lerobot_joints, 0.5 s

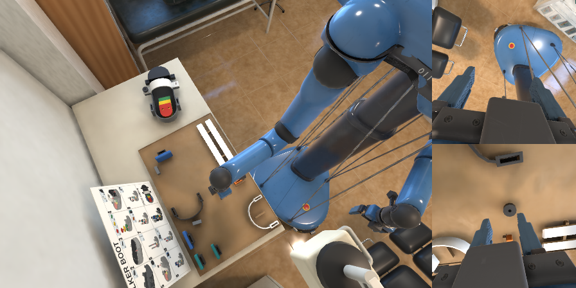R joints 14 0 104 0 -104 6, 424 -301 75, 0 0 -100, -34 -94 0, 44. L joints 0 -46 140 0 -95 0, 165 217 104, 0 0 -100, 0 -100 0, 94. Torso joints 755. Base. Camera 563 -199 1121, -26 -22 -94, -63 78 -1
{"right_j1.pos": 14.4, "right_j2.pos": 0.3, "right_j3.pos": 103.8, "right_j4.pos": 0.2, "right_j5.pos": -104.1, "right_j6.pos": 5.8, "right_grip.pos": 47, "left_j1.pos": 0.1, "left_j2.pos": -45.8, "left_j3.pos": 140.4, "left_j4.pos": 0.0, "left_j5.pos": -94.6, "left_j6.pos": -0.1, "left_grip.pos": 100, "t1.pos": 754.6, "forward.pos": 0.0, "left.pos": 0.0, "turn_left.pos": 0.0}

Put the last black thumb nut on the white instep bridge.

{"right_j1.pos": 15.6, "right_j2.pos": -0.1, "right_j3.pos": 102.1, "right_j4.pos": 0.3, "right_j5.pos": -102.1, "right_j6.pos": 5.1, "right_grip.pos": 47, "left_j1.pos": 0.0, "left_j2.pos": -45.8, "left_j3.pos": 140.4, "left_j4.pos": 0.0, "left_j5.pos": -94.6, "left_j6.pos": 0.0, "left_grip.pos": 100, "t1.pos": 754.6, "forward.pos": 0.0, "left.pos": 0.0, "turn_left.pos": 0.0}
